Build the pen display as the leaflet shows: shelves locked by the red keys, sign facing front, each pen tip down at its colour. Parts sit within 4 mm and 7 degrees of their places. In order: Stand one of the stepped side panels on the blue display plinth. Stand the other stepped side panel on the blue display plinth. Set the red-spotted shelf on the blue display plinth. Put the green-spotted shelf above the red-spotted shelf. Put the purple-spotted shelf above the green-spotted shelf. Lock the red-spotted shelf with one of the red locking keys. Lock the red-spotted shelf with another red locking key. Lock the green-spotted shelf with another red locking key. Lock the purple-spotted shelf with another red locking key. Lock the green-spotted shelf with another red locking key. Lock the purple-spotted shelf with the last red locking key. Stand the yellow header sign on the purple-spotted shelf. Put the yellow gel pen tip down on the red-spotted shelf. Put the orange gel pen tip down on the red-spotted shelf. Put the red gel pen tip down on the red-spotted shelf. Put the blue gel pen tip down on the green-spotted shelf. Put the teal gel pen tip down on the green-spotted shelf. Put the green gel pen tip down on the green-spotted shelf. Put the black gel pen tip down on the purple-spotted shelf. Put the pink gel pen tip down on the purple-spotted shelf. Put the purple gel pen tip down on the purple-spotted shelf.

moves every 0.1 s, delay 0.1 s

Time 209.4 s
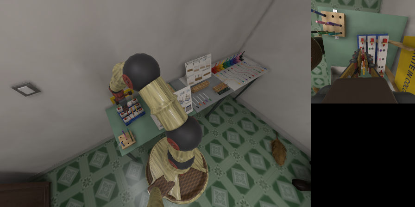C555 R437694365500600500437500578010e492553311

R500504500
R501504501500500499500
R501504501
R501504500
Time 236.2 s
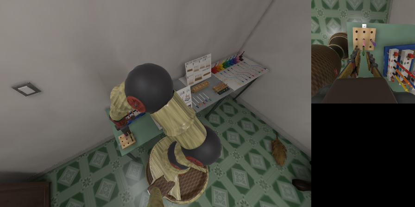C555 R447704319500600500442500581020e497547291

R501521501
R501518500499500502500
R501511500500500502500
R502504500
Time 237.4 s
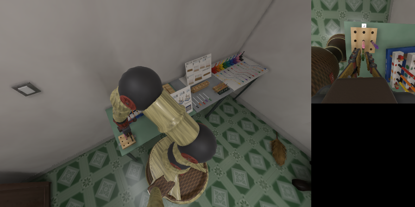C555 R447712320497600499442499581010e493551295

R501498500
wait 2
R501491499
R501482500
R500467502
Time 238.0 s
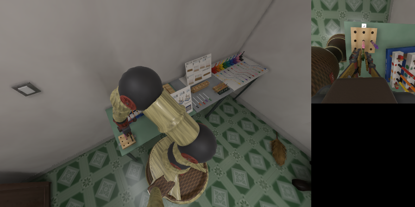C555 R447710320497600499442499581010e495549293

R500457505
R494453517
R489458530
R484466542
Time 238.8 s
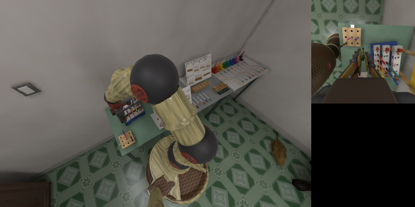C555 R437683343497600498442500581010e500544297

R484482551
R489493552501498499500
R494504550502496499500
R498512541502496498500
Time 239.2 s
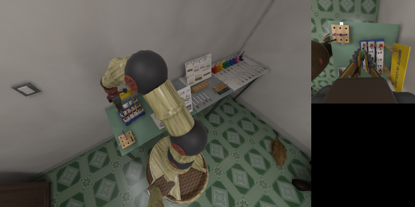C555 R431678363499600498440501580010e494549308

R500514530502497499500
R502513516
R502510507
R502504501
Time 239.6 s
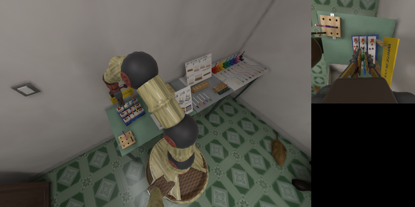C555 R430684373500600499437501578010e491553313

hold
R501499499
hold
R501499500
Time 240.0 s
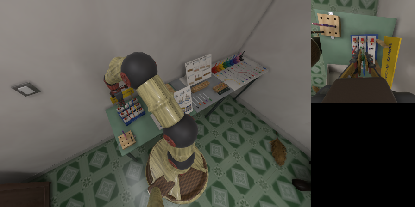C555 R430685374500600500437500578010e490553314

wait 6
R501500500
R501502501500500499500
R501504501
R501504501
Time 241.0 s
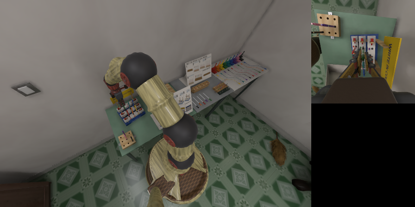C555 R430686374501600500437500578010e489554315

R502504500
R502504500
R502504499
R502504499
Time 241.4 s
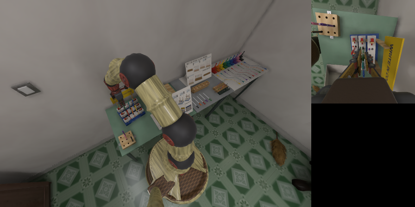C555 R430689374501600500437500578010e488555315

R501504499
R501504500
R501504500
R502504500
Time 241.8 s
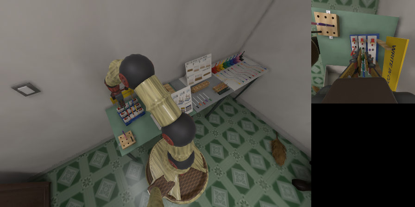C555 R430691374501600500437500578010e488556316

R502503499
R502501500
hold
hold
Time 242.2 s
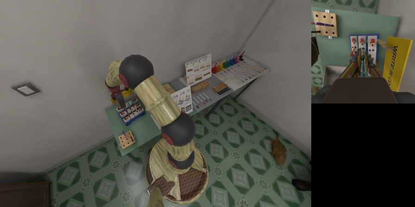C555 R430692374501600500437500578010e487557316

hold
R501499499500500500510
hold
hold
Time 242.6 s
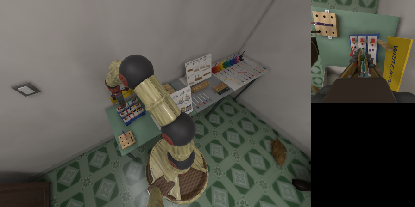C555 R430693374501600500437501578010e487557316

hold
R502498500
hold
hold
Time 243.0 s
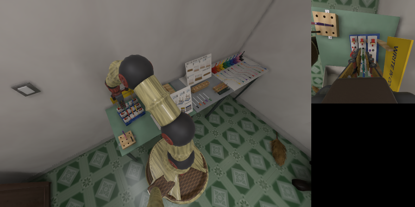C555 R430693374501600500437501578020e487557316

hold
hold
hold
R501491499
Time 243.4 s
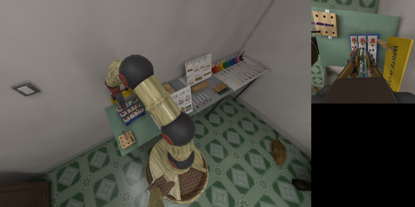C555 R430693374501600500437501578020e487557316

R501482499
R502470499
R503465498
R505471492500498500500
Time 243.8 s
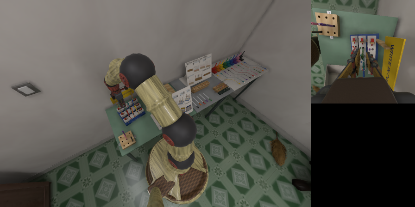C555 R430685374501600500437500578020e491553313

R507485482499496500500
R512501468500493500500
R515510458500491500500
R519516449500490500500
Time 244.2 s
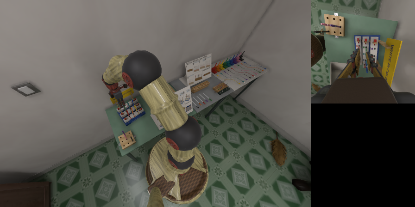C555 R433681365501600500432500573020e495548306

R520517447499489500500
R521518446499489500500
R520518447499489500500
R519518447500489500500
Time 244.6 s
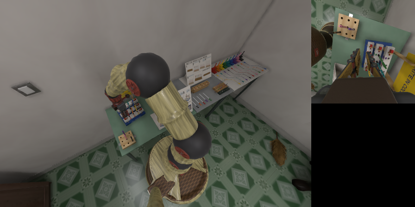C555 R440689345500600501422500562020e499545297

R519518446500489500500
R520517447499490500500
R519516450499490501500
R516514457499491501500
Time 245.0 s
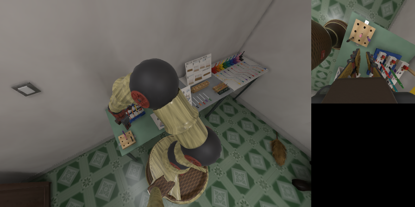C555 R448696324500600501414500550020e503544289

R513511465499493500500
R509507477499495500500
R506503486499497500500
R504500494
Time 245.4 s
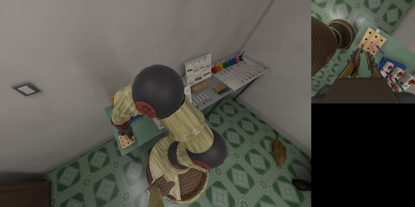C555 R452701312500600501409499542020e504544286

R502499497
hold
hold
hold
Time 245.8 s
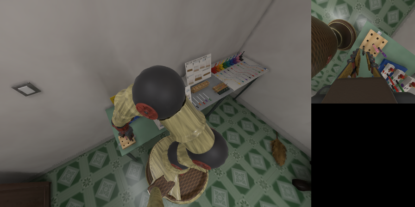C555 R453701310500600500409500542020e504544285

hold
R502499500
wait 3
R501504500500500501500
R501510500
R502518501499500502500
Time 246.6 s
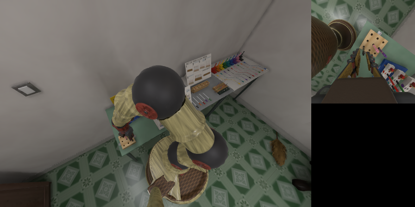C555 R453703310500600500409500542020e502545286

R501521502
R502518501499500502500
R501511500500500502500
hold
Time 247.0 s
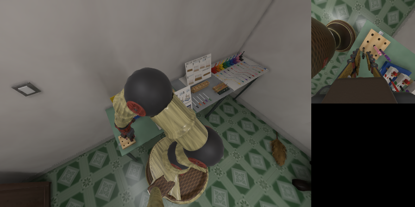C555 R453711311498600499409499542020e498549289

R502500499
hold
R502499500500500500489
hold
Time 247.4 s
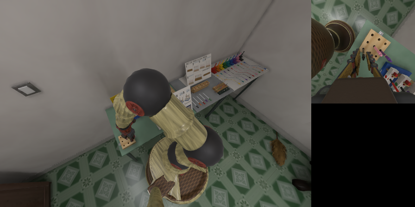C555 R453711311497600499409498542020e497549290

hold
hold
hold
hold
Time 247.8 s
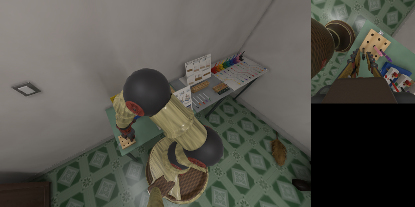C555 R453711311497600499409498542016e497549290

hold
hold
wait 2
R501492500
R501483500
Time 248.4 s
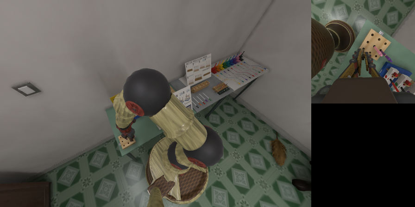C555 R453711311497600499409498542010e498548289

R501467500
R501455501
R500447510500499500500
R499448520
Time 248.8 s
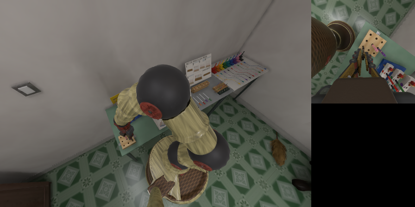C555 R453695312497600499409497541010e510541284

R496455535500497499500
R494464545500494499500
R494470552500493499500
R494472553501494499500
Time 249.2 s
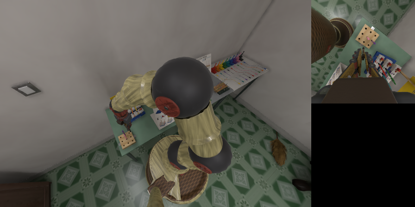C555 R450680328497600498406498535010e514538285

R495472553501495499500
R495472553501495499500
R496472553501494499500
R495473553501494499500
